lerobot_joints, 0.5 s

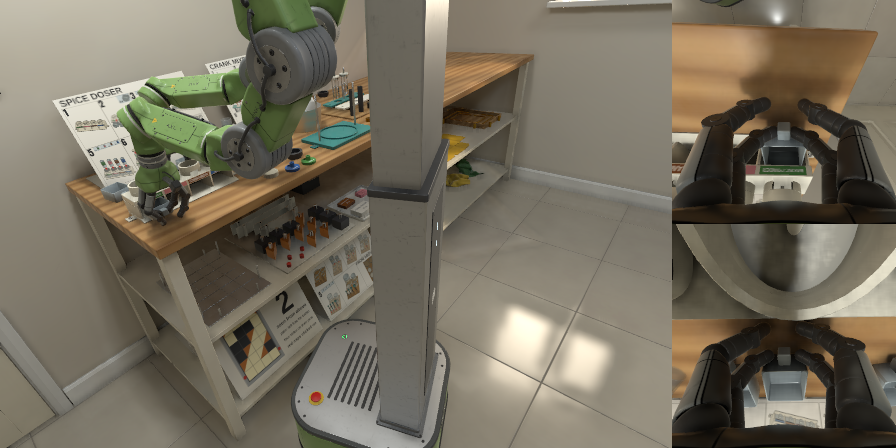R joints -14 24 26 39 145 101 93, 615 -77 869, 10 -4 -99, 34 94 0, 27, tips 18 -22 147, 18 21 147, -18 21 147, -18 -21 147. L joints -8 -23 47 77 37 -108 -67, 472 134 880, 20 -7 -98, 34 94 0, 29, tips 18 22 147, 18 -23 147, -18 -13 145, -18 14 145. Torso joints 809. Base. Camera -270 740 1333, 36 -77 -53, -93 -36 -9
{"right_j1.pos": -14.3, "right_j2.pos": 24.0, "right_j3.pos": 26.1, "right_j4.pos": 38.8, "right_j5.pos": 145.1, "right_j6.pos": 101.3, "right_j7.pos": 92.9, "right_grip.pos": 21, "right_thumb_x.pos": 18.4, "right_thumb_y.pos": -21.6, "right_thumb_z.pos": 146.7, "right_index_x.pos": 18.4, "right_index_y.pos": 21.0, "right_index_z.pos": 146.6, "right_middle_x.pos": -18.4, "right_middle_y.pos": 21.0, "right_middle_z.pos": 146.6, "right_ring_x.pos": -18.4, "right_ring_y.pos": -20.8, "right_ring_z.pos": 146.6, "left_j1.pos": -7.8, "left_j2.pos": -23.0, "left_j3.pos": 47.3, "left_j4.pos": 76.9, "left_j5.pos": 37.1, "left_j6.pos": -108.2, "left_j7.pos": -67.3, "left_grip.pos": 23, "left_thumb_x.pos": 17.8, "left_thumb_y.pos": 22.3, "left_thumb_z.pos": 147.1, "left_index_x.pos": 18.4, "left_index_y.pos": -22.6, "left_index_z.pos": 147.0, "left_middle_x.pos": -18.4, "left_middle_y.pos": -13.1, "left_middle_z.pos": 145.0, "left_ring_x.pos": -18.4, "left_ring_y.pos": 13.7, "left_ring_z.pos": 144.7, "t1.pos": 809.3, "forward.pos": 0.0, "left.pos": 0.0, "turn_left.pos": 0.0}

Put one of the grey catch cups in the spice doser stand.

{"right_j1.pos": -14.3, "right_j2.pos": 23.6, "right_j3.pos": 26.4, "right_j4.pos": 39.2, "right_j5.pos": 145.1, "right_j6.pos": 101.3, "right_j7.pos": 92.9, "right_grip.pos": 21, "right_thumb_x.pos": 18.4, "right_thumb_y.pos": -21.6, "right_thumb_z.pos": 146.8, "right_index_x.pos": 18.4, "right_index_y.pos": 21.5, "right_index_z.pos": 147.1, "right_middle_x.pos": -18.4, "right_middle_y.pos": 21.5, "right_middle_z.pos": 147.1, "right_ring_x.pos": -18.4, "right_ring_y.pos": -21.6, "right_ring_z.pos": 147.1, "left_j1.pos": -9.4, "left_j2.pos": -12.9, "left_j3.pos": 44.4, "left_j4.pos": 68.5, "left_j5.pos": 35.2, "left_j6.pos": -105.0, "left_j7.pos": -67.3, "left_grip.pos": 23, "left_thumb_x.pos": 18.5, "left_thumb_y.pos": 22.0, "left_thumb_z.pos": 147.2, "left_index_x.pos": 18.4, "left_index_y.pos": -22.1, "left_index_z.pos": 147.0, "left_middle_x.pos": -18.4, "left_middle_y.pos": 2.6, "left_middle_z.pos": 138.1, "left_ring_x.pos": -18.4, "left_ring_y.pos": -2.0, "left_ring_z.pos": 137.8, "t1.pos": 809.4, "forward.pos": 0.0, "left.pos": 0.0, "turn_left.pos": 0.0}
